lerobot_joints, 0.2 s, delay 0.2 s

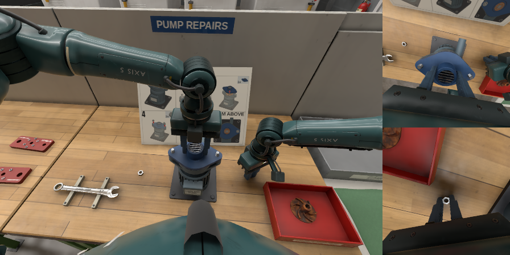R joints 86 43 -114 106 -101 66 -141, 412 -184 14, -1 -1 -100, -46 89 0, 16. L joints 105 16 -105 104 -78 77 82, 390 7 173, -1 1 -100, -4 -100 -1, 45. Torso joints 450. Base. Head 3 45. Camera 111 4 531, 71 4 -70, 5 -100 0
{"right_j1.pos": 85.7, "right_j2.pos": 42.7, "right_j3.pos": -113.5, "right_j4.pos": 106.5, "right_j5.pos": -101.0, "right_j6.pos": 66.2, "right_j7.pos": -140.8, "right_grip.pos": 15, "left_j1.pos": 104.6, "left_j2.pos": 16.0, "left_j3.pos": -104.7, "left_j4.pos": 103.9, "left_j5.pos": -78.2, "left_j6.pos": 77.0, "left_j7.pos": 82.2, "left_grip.pos": 41, "t1.pos": 450.1, "forward.pos": 0.0, "left.pos": 0.0, "turn_left.pos": 0.0, "pan.pos": 2.9, "tilt.pos": 44.7}

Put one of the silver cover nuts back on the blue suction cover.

{"right_j1.pos": 85.7, "right_j2.pos": 42.7, "right_j3.pos": -113.5, "right_j4.pos": 106.4, "right_j5.pos": -100.9, "right_j6.pos": 66.2, "right_j7.pos": -140.9, "right_grip.pos": 0, "left_j1.pos": 104.0, "left_j2.pos": 15.7, "left_j3.pos": -105.1, "left_j4.pos": 103.6, "left_j5.pos": -78.7, "left_j6.pos": 76.6, "left_j7.pos": 82.4, "left_grip.pos": 32, "t1.pos": 449.9, "forward.pos": 0.0, "left.pos": 0.0, "turn_left.pos": 0.0, "pan.pos": 2.8, "tilt.pos": 44.6}
